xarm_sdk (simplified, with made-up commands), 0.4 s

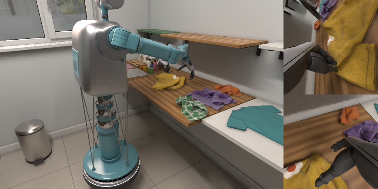R 645 -99 888, 3 58 -81, 53 -70 -48, 96, tips 15 -12 123, 21 105 124, 4 106 125. L 663 176 834, 29 9 -95, -31 95 0, 0, tips 15 -40 125, 22 -52 126, 7 -51 126. Base. Camera -313 -1118 1328, 44 80 -41, 87 -49 -2
right.set_servo_cartesian([645.2, -99.1, 888.0, -149.5, -19.2, 26.4])
right.set_gripper_position(850)
right.move_thumb(15.3, -11.8, 123.1)
right.move_index(21.0, 105.5, 124.3)
right.move_middle(3.9, 106.2, 125.5)
left.set_servo_cartesian([663.1, 176.4, 833.8, -179.8, 17.9, -161.8])
left.set_gripper_position(0)
left.move_thumb(15.1, -39.7, 125.3)
left.move_index(22.1, -52.3, 126.0)
left.move_middle(6.5, -51.5, 126.0)
base.move(0.0, 0.0, 0.0)

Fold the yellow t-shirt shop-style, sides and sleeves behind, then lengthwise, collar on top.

right.set_servo_cartesian([634.3, -113.3, 901.8, -155.0, -16.6, 33.9])
right.move_thumb(15.4, -11.5, 123.4)
right.move_index(20.8, 105.5, 124.3)
left.set_servo_cartesian([662.9, 176.5, 833.7, -179.8, 17.9, -161.8])
left.move_thumb(20.1, -80.9, 102.7)
left.move_index(18.1, -25.7, 112.1)
left.move_middle(4.7, -37.1, 117.4)
base.move(-0.3, 0.0, 0.0)
